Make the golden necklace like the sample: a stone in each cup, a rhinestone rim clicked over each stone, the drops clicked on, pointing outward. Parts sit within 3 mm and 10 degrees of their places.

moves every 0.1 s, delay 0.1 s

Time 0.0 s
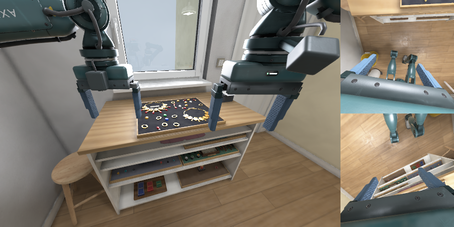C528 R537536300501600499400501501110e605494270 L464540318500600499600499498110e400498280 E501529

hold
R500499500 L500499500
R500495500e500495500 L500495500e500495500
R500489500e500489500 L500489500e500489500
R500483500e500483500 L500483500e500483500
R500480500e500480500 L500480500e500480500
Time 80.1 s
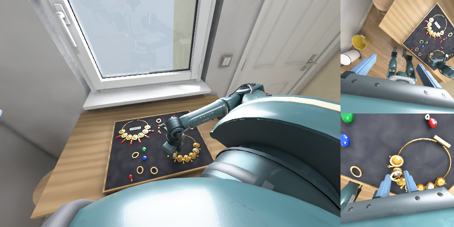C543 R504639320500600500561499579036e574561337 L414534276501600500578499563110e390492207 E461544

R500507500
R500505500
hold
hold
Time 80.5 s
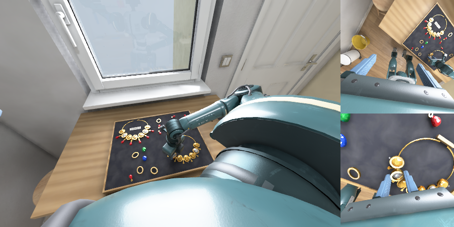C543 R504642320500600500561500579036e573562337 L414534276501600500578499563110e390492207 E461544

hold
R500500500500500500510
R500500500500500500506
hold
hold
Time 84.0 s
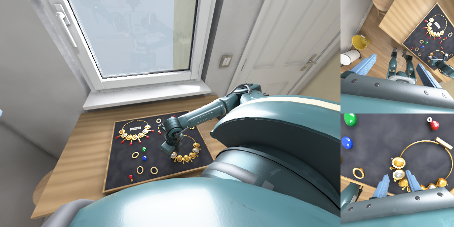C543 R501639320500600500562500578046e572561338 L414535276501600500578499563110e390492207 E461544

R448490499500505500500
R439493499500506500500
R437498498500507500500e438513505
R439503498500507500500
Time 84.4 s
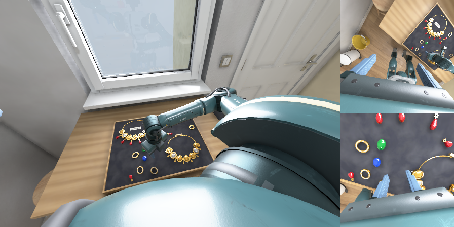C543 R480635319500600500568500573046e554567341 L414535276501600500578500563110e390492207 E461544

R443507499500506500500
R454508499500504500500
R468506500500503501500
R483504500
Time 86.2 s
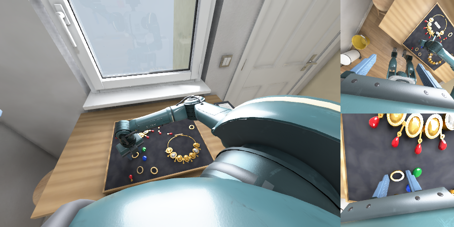C543 R453644321500600500575500567046e526575337 L414535276501600500578499563110e390492207 E461544

hold
R500500500500500500484
hold
hold
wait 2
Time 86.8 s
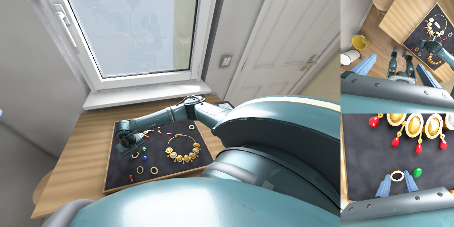C543 R453644321500600500575500567036e526575337 L414535276501600500578499563110e390492207 E461544

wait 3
R500493500
R502487500
R509484499500497500500
R519486498500494500500
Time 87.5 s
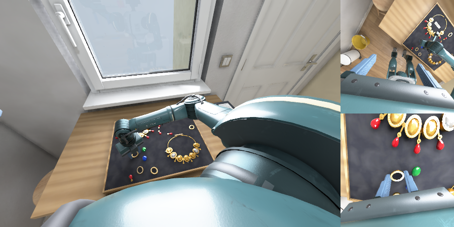C543 R454642321500600500575500567036e526574338 L414535276501600500578499563110e390492207 E461544

R535488497500490499500
R550490496500486499500
R558492496500483500500
R559496495500483500500
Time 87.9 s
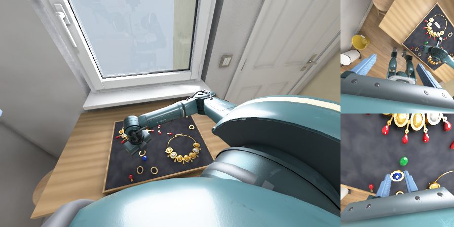C543 R467636320500600500565500576036e539570341 L414535276501600500578499563110e390492207 E461544

R560500494500483499500
R559503494499483499500
R558505495499483499500
R554507496500484499500
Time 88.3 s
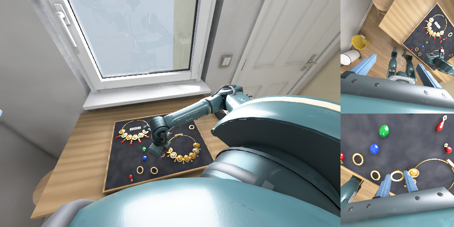C543 R492636317500600500544500590036e562564341 L414535276501600500578499563110e390492207 E461544

R543507497500487499500
R530506497500491500500
R516503499
R507501499500498500500
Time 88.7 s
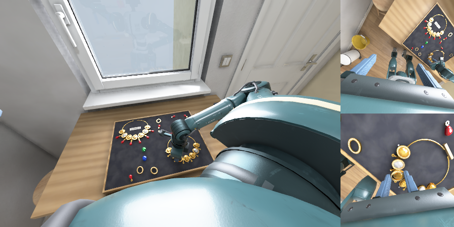C543 R510638316500600500526500597036e579558336 L414535276501600500578499563110e390492207 E461544

hold
hold
hold
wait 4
R500503501
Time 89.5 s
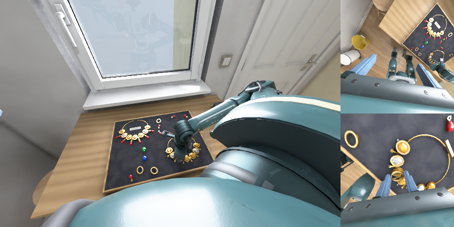C543 R512638316500600500524500597036e580557335 L414535276501600500578499563110e390492207 E461544

R500507502
R500508501
R500506500
R500504500
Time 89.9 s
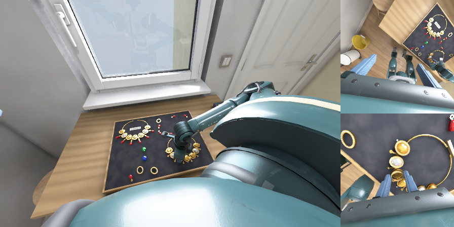C543 R512641316500600500524500597036e580558335 L414535276501600500578499563110e390492207 E461544

hold
R500501500
hold
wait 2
R500500500500500500510
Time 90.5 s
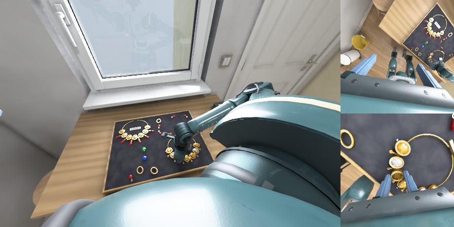C543 R512642316500600500524500597036e580558335 L414535276501600500578499563110e390492207 E461544

R500500500500500500506
hold
hold
R500499500
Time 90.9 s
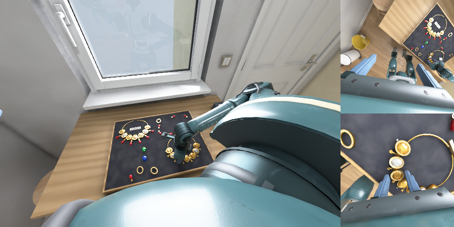C543 R512642316500600500524500597042e580558335 L414535276501600500578499563110e390492207 E461544

R500497500
R500496501
hold
hold
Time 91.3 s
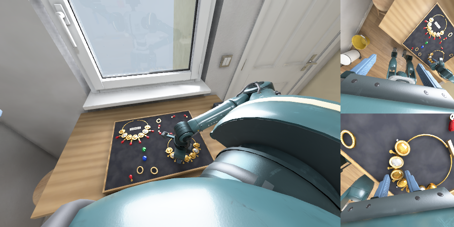C543 R512641316500600500524500597042e580558335 L414535276501600500578499563110e390492207 E461544

hold
R500500499500500500485
hold
hold
hold
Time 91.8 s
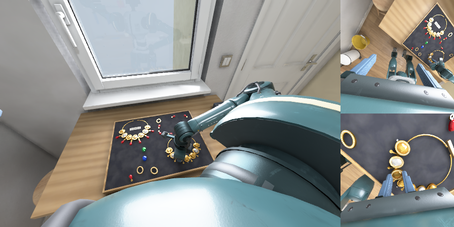C543 R512641316500600500524500597027e580558335 L414535276501600500578499563110e390492207 E461544

R500501500
R500502500
R500505500
R500509500
R500511501e495502502
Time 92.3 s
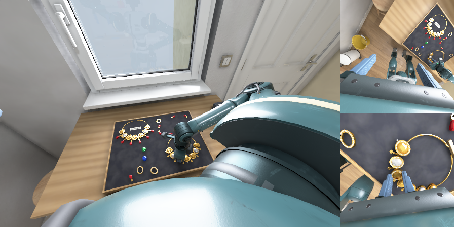C543 R512642316500600500524500597027e580558335 L414535276501600500578499563110e390492207 E461544

R501514501
R501516501
hold
R501511501
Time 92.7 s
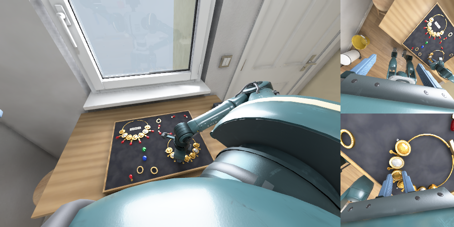C543 R512642317500600500524500597027e579558336 L414535277501600500578499563110e390493207 E461544

R501501500
R501497500
R500496500
hold
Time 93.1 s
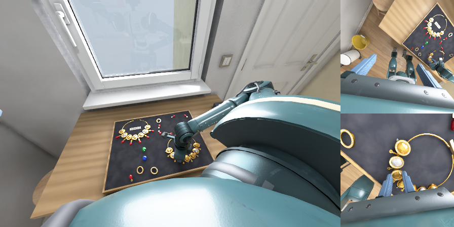C543 R512641316500600500524500597027e579557335 L414534276501600500578499563110e390492206 E461544

hold
R500500501
R500499501500500500519
R500496500
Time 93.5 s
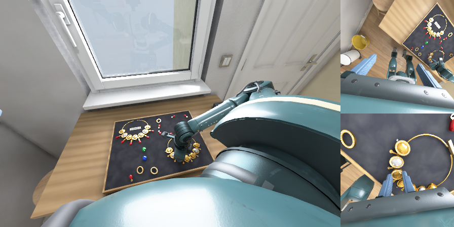C543 R512641316500600500524500597027e579557335 L414534276501600500578499563110e390492207 E461544

R495493498500498500500
R487491496500495500500
R472491492500489500500
R455490487500482500500
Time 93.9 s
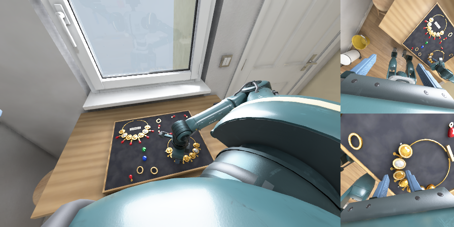C543 R509638315500600500519500598046e578558336 L414534276501600500578499563110e390492207 E461544

R444492484500477500500e439518517
R440496483500475500500e432516513
R441501483500476499500e432514507
R443505483500477500500
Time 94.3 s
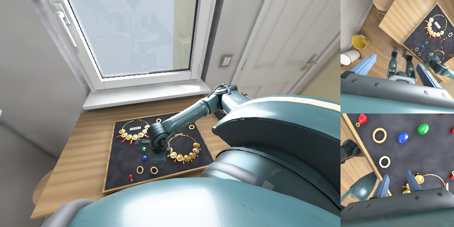C543 R486635308500600500486500599046e555564342 L414534276501600500578500563110e390492207 E461544

R451507485500479500500
R462507489500484500500
R476505493500490501500
R489503497
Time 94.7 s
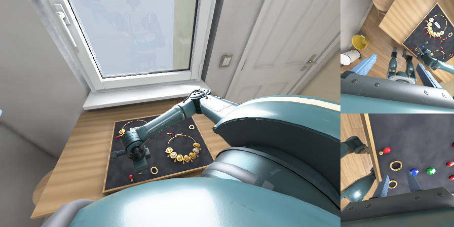C543 R467638303501600500460500592046e532569341 L414534276501600500578500563110e390492207 E461544

R496501499500499501500
hold
R500500500
hold
hold
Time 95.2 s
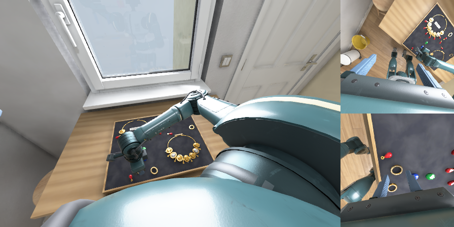C543 R465638302500600500458500591046e529569341 L414534276501600500578499563110e390492207 E461544

hold
R498506499500499500500
R496512498500498500500
R496514498
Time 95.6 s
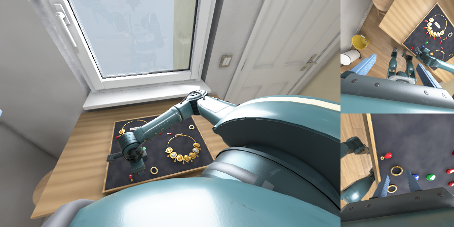C543 R464640302500600500457500590046e529570340 L414534276501600500578499563110e390492207 E461544

R497511499
R499507500
R500504500
hold
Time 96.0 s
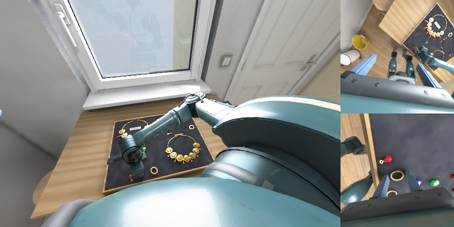C543 R464644302500600500457500590046e527572339 L414534276501600500578499563110e390492207 E461544

R500501500
hold
hold
R500500500500500500484
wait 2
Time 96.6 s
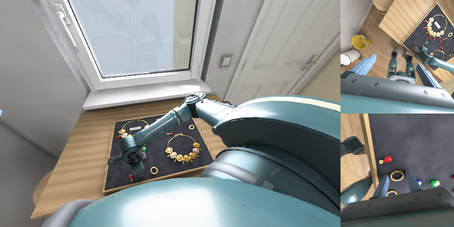C543 R464644302500600500457500590043e527572339 L414534276501600500578499563110e390492207 E461544

hold
hold
hold
R500493500
R501486500
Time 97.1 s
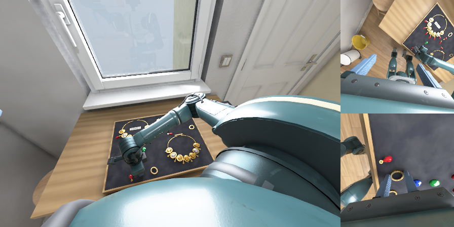C543 R464644302500600500457500590036e527572339 L414534276501600500578499563110e390492207 E461544

R508484502500501500500
R519486505500502499500
R535488509500504499500
R549489512500507500500
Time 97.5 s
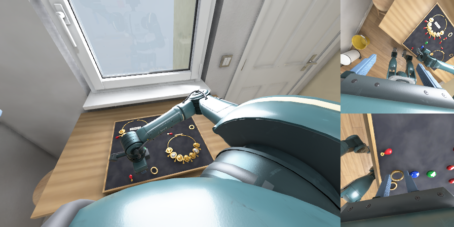C543 R469638303500600500458500591036e531569341 L414534276501600500578499563110e390492207 E461544

R557492513500508500500
R559495513500508500500
R559499514500508499500
R558503514500507499500
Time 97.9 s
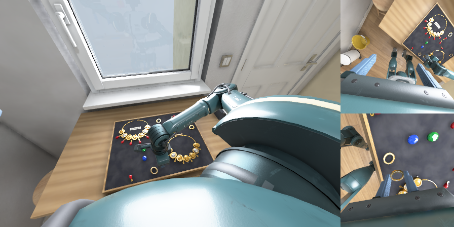C543 R493635309499600501469499595036e555564343 L414534276501600500578499563110e390492207 E461544

R557506513500507500500
R554507513500507500500
R543506510500506500500
R530505507500504499500
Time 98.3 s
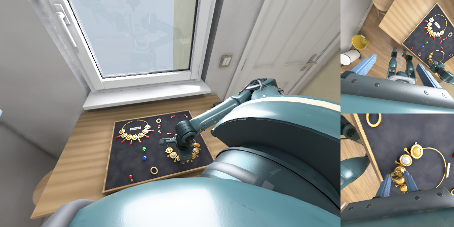C543 R516637314500600500479500598036e580555335 L414534276501600500578499563110e390492207 E461544

R516504504
R507502502
hold
R500500500
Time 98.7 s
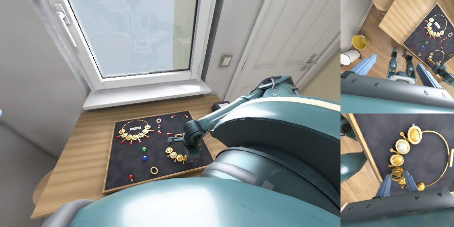C543 R522638316500600500481500598036e588551331 L414534276501600500578499563110e390492207 E461544

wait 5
R499503501
R499507501
R499508501
R500507501
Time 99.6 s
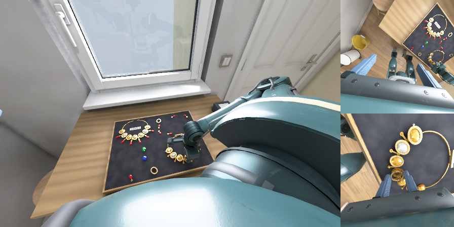C543 R521640316500600500481500598036e587552332 L414534276501600500578499563110e390492207 E461544

R500505501
hold
hold
R500500500
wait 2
R500500500500500500510
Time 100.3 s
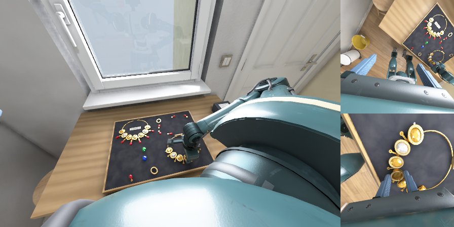C543 R521642316500600500481500598036e586553332 L414534276501600500578499563110e390492207 E461544

R500500500500500500506
hold
hold
R500499500
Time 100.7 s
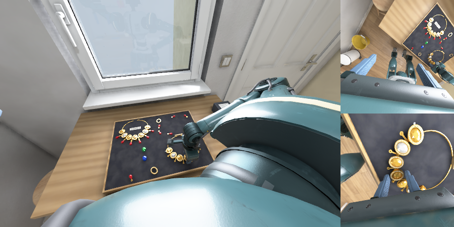C543 R521642316500600500481500598042e586553332 L414534276501600500578499563110e390492207 E461544

R499496500
R499496500
hold
hold
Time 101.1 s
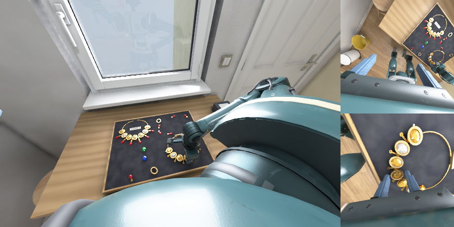C543 R521641316500600500481500598042e587552332 L414534276501600500578499563110e390492207 E461544

R500500500500500500485
hold
hold
hold
hold
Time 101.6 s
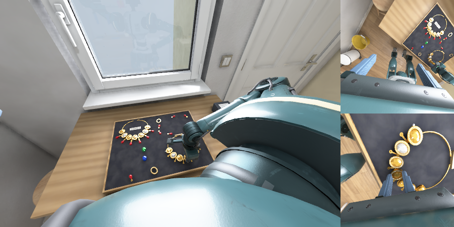C543 R521641316500600500481500598027e587552332 L414534276501600500578499563110e390492207 E461544

R500501500
R500503500
R500507500
R500511499e495503503
R500513500e495504503
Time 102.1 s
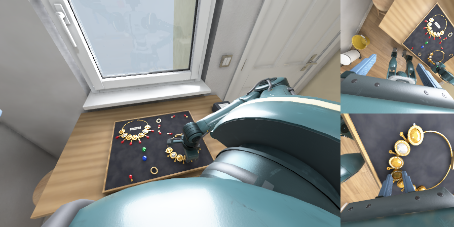C543 R521642316500600500481500598027e586553332 L414534276501600500578499563110e390492207 E461544

R500515500e495505503
R500516500
R500514500
R500506500
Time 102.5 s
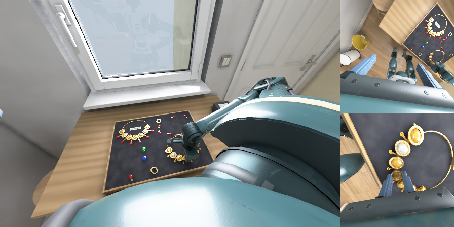C543 R521642317500600500481500598027e585552333 L414535277501600500578499563110e390492207 E461544

R500498500
R500496500
hold
hold
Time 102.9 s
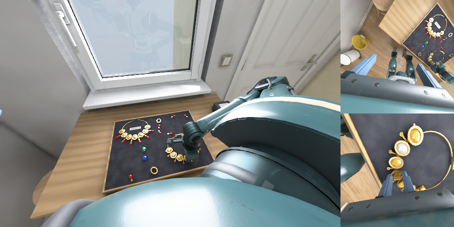C543 R521641316501600500481500598027e586552332 L414534276501600500578499563110e390492206 E461544

R500500500
R500500500500500500519
R500497500
R498494499
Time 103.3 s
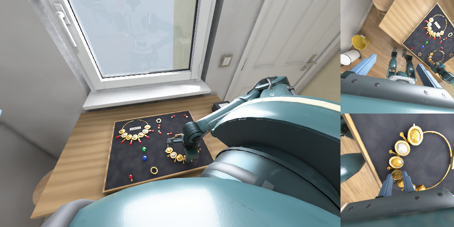C543 R521641316500600500481500598030e586552332 L414534276501600500578499563110e390492207 E461544

R490492497500495500500
R478491493500488500500
R458491486500478500500
R442492481500470500500e439522526
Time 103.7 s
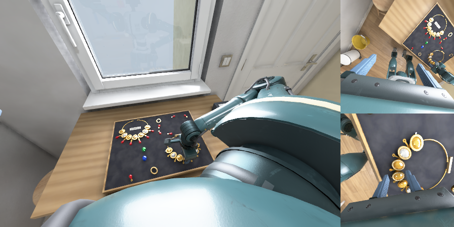C543 R517638315500600500474500596046e583553334 L414534276501600500578500563110e390492207 E461544

R435497479500466500500e427522524
R437503480500467500500e426520515
R450507483500473500500e440515507
R464506487500481500500
